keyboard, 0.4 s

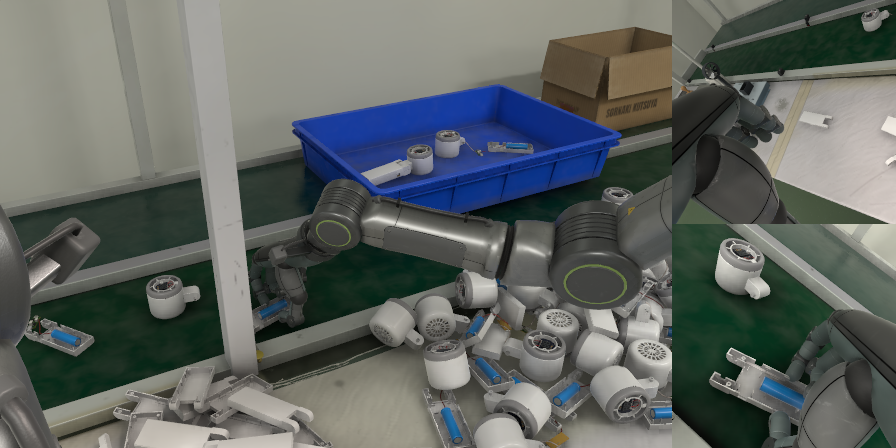R -111 627 820, -11 99 -9, -65 0 76, 20, tips 20 29 128, 20 82 129, 7 52 79, -12 48 72, -25 48 65. L -249 328 213, 0 100 0, 94 0 -33, 114, tips 18 13 147, 25 -124 148, 5 -125 149, -15 -125 145, -33 -123 122. Camera 630, -1 49 87, 100 2 0

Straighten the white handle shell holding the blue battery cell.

R> r17 x3 thumb 0 -2 0 index 0 2 0 middle 0 1 1 ring 0 2 -1 little 0 1 1
